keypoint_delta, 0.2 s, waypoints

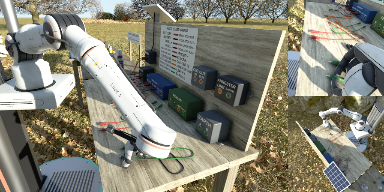R -69 498 503, -41 91 8, 19 0 98, 0, tips 25 53 153, 26 80 155, 9 64 89, -14 60 80, -31 59 73. Base. Camera 495, 0 42 91, 100 0 0

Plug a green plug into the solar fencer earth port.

R502468500499499514509499520t501511495i502490496m500501498r499501497l500501498 B500499500
